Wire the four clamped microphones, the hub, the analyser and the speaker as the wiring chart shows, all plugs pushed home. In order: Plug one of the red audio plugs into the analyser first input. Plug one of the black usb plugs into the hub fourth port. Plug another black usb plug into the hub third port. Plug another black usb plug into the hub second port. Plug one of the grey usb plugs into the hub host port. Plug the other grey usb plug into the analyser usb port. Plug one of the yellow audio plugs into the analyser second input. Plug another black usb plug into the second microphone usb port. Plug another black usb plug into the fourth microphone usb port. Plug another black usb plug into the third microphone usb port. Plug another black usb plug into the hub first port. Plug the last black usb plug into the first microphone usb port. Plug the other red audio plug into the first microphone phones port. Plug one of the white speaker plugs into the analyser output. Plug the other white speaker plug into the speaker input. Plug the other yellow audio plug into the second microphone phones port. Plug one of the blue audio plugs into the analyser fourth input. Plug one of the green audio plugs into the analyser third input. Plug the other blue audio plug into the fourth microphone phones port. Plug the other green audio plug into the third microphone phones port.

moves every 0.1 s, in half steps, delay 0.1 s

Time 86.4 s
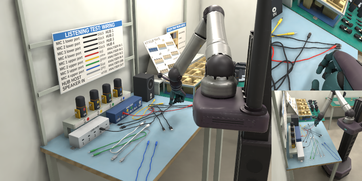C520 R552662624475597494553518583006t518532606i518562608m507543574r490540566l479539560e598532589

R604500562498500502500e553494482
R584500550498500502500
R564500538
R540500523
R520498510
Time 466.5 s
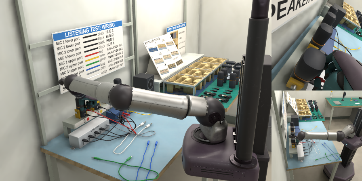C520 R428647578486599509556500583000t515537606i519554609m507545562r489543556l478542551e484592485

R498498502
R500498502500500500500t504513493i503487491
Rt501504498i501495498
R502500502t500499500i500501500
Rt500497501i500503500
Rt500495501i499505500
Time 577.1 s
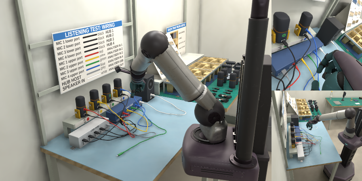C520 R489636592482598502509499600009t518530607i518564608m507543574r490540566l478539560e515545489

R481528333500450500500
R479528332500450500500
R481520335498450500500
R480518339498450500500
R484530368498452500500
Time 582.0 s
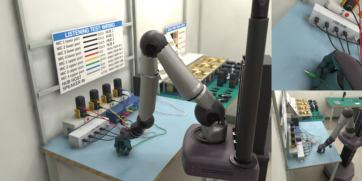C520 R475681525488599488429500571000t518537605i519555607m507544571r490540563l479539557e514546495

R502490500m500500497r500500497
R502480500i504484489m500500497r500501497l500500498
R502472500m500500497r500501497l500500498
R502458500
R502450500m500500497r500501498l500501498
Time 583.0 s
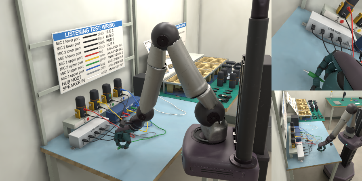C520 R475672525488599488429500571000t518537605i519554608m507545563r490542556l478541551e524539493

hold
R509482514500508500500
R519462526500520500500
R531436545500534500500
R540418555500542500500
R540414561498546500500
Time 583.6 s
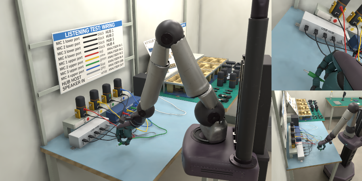C520 R477667528487599490436500577000t518537605i519554608m507545563r490542556l478541551e529536491

R540418561498546500500
R536422563498544500500
R538420581500550502500
R542418605500556502500
R547426628502560500500
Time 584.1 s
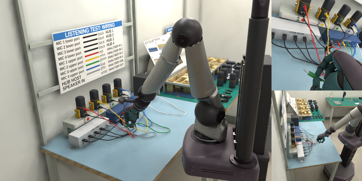C520 R485651542484599493463501593000t518537605i519554608m507545563r490542556l478541551e540534473

R546438644502562500500e422538484
R544450654502562498500e401542516
R541458660500560498500e388550540
R524472660500560500500
R502486660500558500500
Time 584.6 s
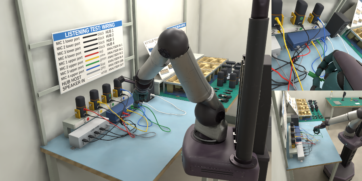C520 R494639570483598500505501600000t518537605i519554608m507545563r490542556l478541551e526542470

R473506650502554500500
R452522633502546500500
R442532611502538502500
R445534589502530502500
R455528568502524502500
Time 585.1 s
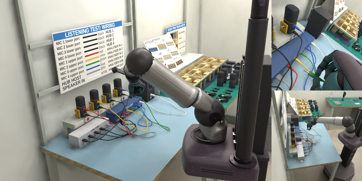C520 R488639599484598507540500592000t518537605i519554608m507545563r490542556l478541551e499561486

R465522552502518502500
R477512532
R489506516500506500500
Rt501514492i504484487r500501500l500501500
hold
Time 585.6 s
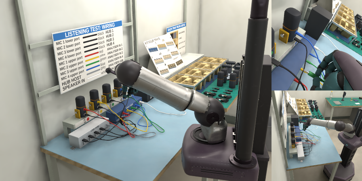C520 R481644609484598509550500586000t518537605i519554608m507545563r490542556l478541551e491572494

hold
hold
R488502510502500502500
R469504520
R450510533
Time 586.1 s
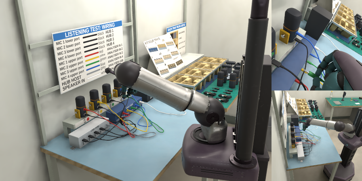C520 R480644610484598509551500586000t518537605i519554608m507545563r490543556l478542551e491573495

R439512538
R439514540
R443510537
R455508530502500502500
R467506522
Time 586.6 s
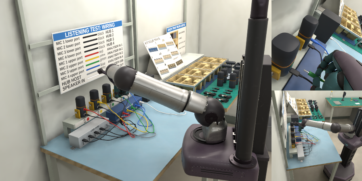C520 R468646617484598510551500586000t518537605i519554608m507545563r490543556l478542551e488580502

R479504512
R491502506
hold
hold
hold
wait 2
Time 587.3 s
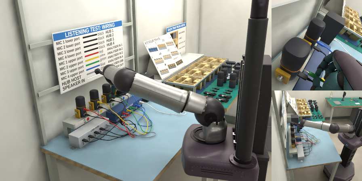C520 R464647620483598510551500586000t518537605i519554608m507545563r490543556l478542551e487583505

R500496500
hold
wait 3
R502500498500498500500t501514493i504483487
R500500500
R498500502500496500500
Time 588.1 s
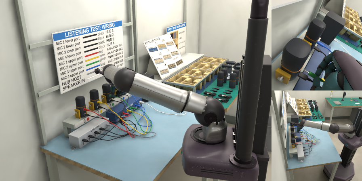C520 R464647620483598510551500586000t518537605i519554608m507545563r490543556l478542551e487582505

R497500504e496510501
R495500503e495510503
R495500505
R493498505
R495498505
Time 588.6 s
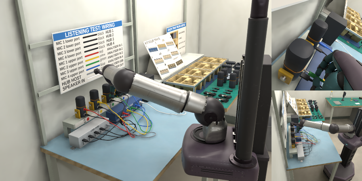C520 R463647621483598510549500587000t518537605i519554608m507545563r490543556l478542551e487584506

R495498503
hold
R498500502
hold
hold
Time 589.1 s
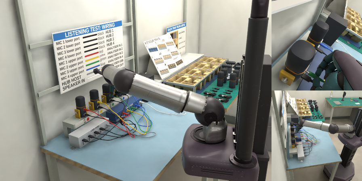C520 R462647621483598510549500587000t518537606i519554608m507545563r490543556l478542551e487584507

hold
R498498502500502500500
R494498501500506500500
R491498502500510500500
R489498504500512502500
R489498506500510502500
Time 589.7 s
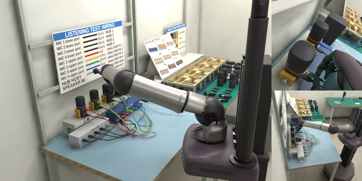C520 R462647621483598510552500586000t518537606i519554608m507545563r490543556l478542551e486585507

R491498506500508500500
R489498506
R486498507
R486498507
R484498507
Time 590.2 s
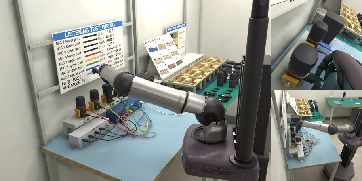C520 R461647622484598511556500583000t516537605i519554608m507545563r490543556l478542551e486588509

R484498507
hold
hold
hold
hold
R498498500t505513494i504483486
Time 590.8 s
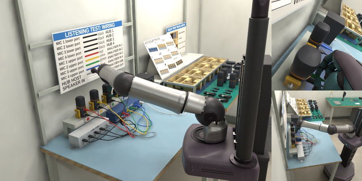C520 R459647623484598511557500582000t515537605i519554608m507545563r490543556l478542551e486588510

R500498498t504510495i503487490
R501498496t501504499i501495497
Rt500499500i500501500
R500500498t499497500i499503500
Rt499495500i499504500
Rt501494501i499506500m500499505r500498503l501498502
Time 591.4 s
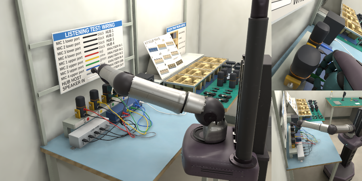C520 R459647622483598512556500583000t515536606i518557608m507545563r490543556l478542551e486588509

Rt502498501i499506500m500498507r501497504l500499502
Ri500503500m500499507r500498506l501498505
R504494499m499500506
R507482497t501500500i500499500
R514468493t500494500i499505500r500500502l500500502
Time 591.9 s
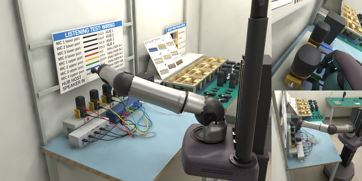C520 R459647622483598511556500583006t517532606i518563608m506543571r490540562l478539556e486588509

R528454481t500492501i499507500m500500501r500500502
R549446469r500500502l500500502
R575446452t500497500r500500502
R596452438l501500502
R613460427e530432414
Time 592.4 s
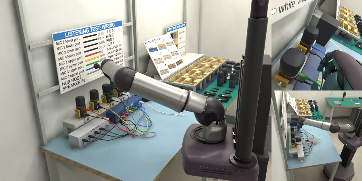C520 R468638617483598511556500583017t517524607i517570608m506543574r490540565l478539559e489577500

R622470421e538432414
R629478420498498498500e544434417
R631484419e551434423
R626488422e553438429
R617492426498498498500e554444438
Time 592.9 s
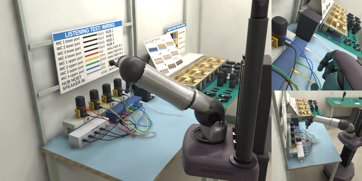C520 R490632603483598511555500583017t517524607i517570608m506543574r490540566l479539560e496565486

R606494434e550454447
R591496443496498497500
R575496454
R558496465
R537498479
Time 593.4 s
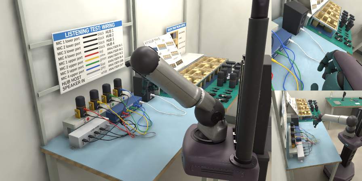C520 R510631590484598510554500584017t517524607i517570608m506543574r490540566l479539560e506555476

hold
hold
R504500499
hold
hold
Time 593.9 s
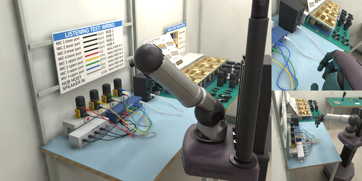C520 R515631587485598509554501584017t517524607i517570608m506543574r490540566l479539560e508554474

hold
hold
hold
hold
hold
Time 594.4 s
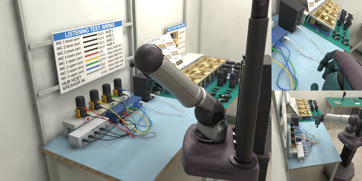C520 R515631587485598509554501584017t517524607i517570608m506543574r490540566l479539560e508554473

done
